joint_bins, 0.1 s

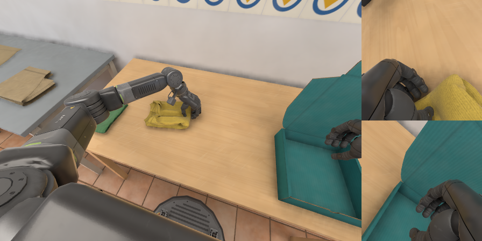R joints 114 86 -104 136 -113 71 -126, 377 -317 203, 0 0 -100, 100 0 0, 26, tips 15 26 124, 21 68 125, 4 67 126, -13 67 122, -28 70 109. L joints 64 35 -70 81 86 -67 -42, 511 129 17, -3 13 -99, -19 97 14, 23, tips 15 -27 124, 21 -66 126, 4 -65 125, -12 -65 122, -28 -68 109. Torso joints 284. Base. Head 18 51. Camera 86 22 565, 56 20 -80, 32 -95 -2

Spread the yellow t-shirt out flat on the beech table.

128 128 128 128 128 128 128 70 128 128 128 128 128 128 128 128 128 128 128 128 128 128 128 129 127 127 127 128 126 128 40 128 127 128 128 129 128 128 130 128 128 130 128 128 129 128 128 128 128 128 128 128
